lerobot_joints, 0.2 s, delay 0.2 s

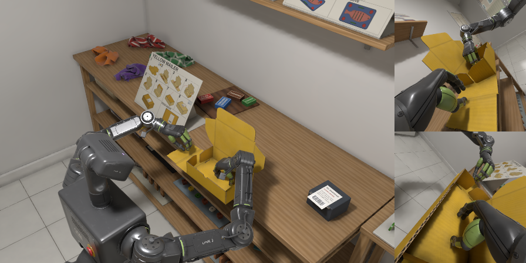R joints 74 21 -56 72 88 -79 -48, 565 -36 858, 15 1 -99, 1 100 1, 51, tips 15 14 124, 24 80 125, 7 79 125, -10 40 66, -22 39 60. L joints 58 56 -48 85 126 -54 -59, 555 212 887, 25 -49 -83, -33 76 -55, 15, tips 15 -32 125, 24 -61 125, 6 -62 126, -10 -40 66, -22 -39 59. Torso joints 266. Base. Camera -303 -823 2022, 53 59 -61, 74 -67 0
{"right_j1.pos": 74.3, "right_j2.pos": 20.8, "right_j3.pos": -55.8, "right_j4.pos": 72.5, "right_j5.pos": 87.8, "right_j6.pos": -79.2, "right_j7.pos": -47.7, "right_grip.pos": 53, "right_thumb_x.pos": 14.7, "right_thumb_y.pos": 13.9, "right_thumb_z.pos": 124.4, "right_index_x.pos": 23.8, "right_index_y.pos": 80.0, "right_index_z.pos": 125.1, "right_middle_x.pos": 6.8, "right_middle_y.pos": 79.1, "right_middle_z.pos": 125.2, "right_ring_x.pos": -9.8, "right_ring_y.pos": 39.9, "right_ring_z.pos": 65.9, "right_little_x.pos": -21.7, "right_little_y.pos": 39.0, "right_little_z.pos": 59.9, "left_j1.pos": 58.2, "left_j2.pos": 56.2, "left_j3.pos": -48.1, "left_j4.pos": 84.6, "left_j5.pos": 126.1, "left_j6.pos": -54.4, "left_j7.pos": -59.5, "left_grip.pos": 15, "left_thumb_x.pos": 14.6, "left_thumb_y.pos": -31.9, "left_thumb_z.pos": 124.6, "left_index_x.pos": 23.6, "left_index_y.pos": -61.5, "left_index_z.pos": 125.2, "left_middle_x.pos": 6.3, "left_middle_y.pos": -61.7, "left_middle_z.pos": 125.6, "left_ring_x.pos": -9.7, "left_ring_y.pos": -40.4, "left_ring_z.pos": 66.2, "left_little_x.pos": -21.6, "left_little_y.pos": -39.0, "left_little_z.pos": 59.3, "t1.pos": 266.3, "forward.pos": 0.0, "left.pos": 0.0, "turn_left.pos": 0.0}

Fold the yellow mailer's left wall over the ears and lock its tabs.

{"right_j1.pos": 73.8, "right_j2.pos": 20.5, "right_j3.pos": -56.6, "right_j4.pos": 72.2, "right_j5.pos": 87.1, "right_j6.pos": -79.0, "right_j7.pos": -47.8, "right_grip.pos": 56, "right_thumb_x.pos": 15.5, "right_thumb_y.pos": 13.6, "right_thumb_z.pos": 124.4, "right_index_x.pos": 24.9, "right_index_y.pos": 87.5, "right_index_z.pos": 125.6, "right_middle_x.pos": 6.7, "right_middle_y.pos": 78.7, "right_middle_z.pos": 125.3, "right_ring_x.pos": -9.8, "right_ring_y.pos": 39.9, "right_ring_z.pos": 65.5, "right_little_x.pos": -21.5, "right_little_y.pos": 39.0, "right_little_z.pos": 60.0, "left_j1.pos": 38.3, "left_j2.pos": 68.2, "left_j3.pos": -36.5, "left_j4.pos": 85.4, "left_j5.pos": 147.8, "left_j6.pos": -59.4, "left_j7.pos": -79.8, "left_grip.pos": 30, "left_thumb_x.pos": 14.6, "left_thumb_y.pos": -23.6, "left_thumb_z.pos": 124.6, "left_index_x.pos": 23.6, "left_index_y.pos": -70.6, "left_index_z.pos": 125.2, "left_middle_x.pos": 6.4, "left_middle_y.pos": -70.7, "left_middle_z.pos": 125.6, "left_ring_x.pos": -9.7, "left_ring_y.pos": -40.4, "left_ring_z.pos": 66.5, "left_little_x.pos": -21.5, "left_little_y.pos": -39.1, "left_little_z.pos": 59.3, "t1.pos": 265.9, "forward.pos": -0.1, "left.pos": 0.1, "turn_left.pos": 0.0}
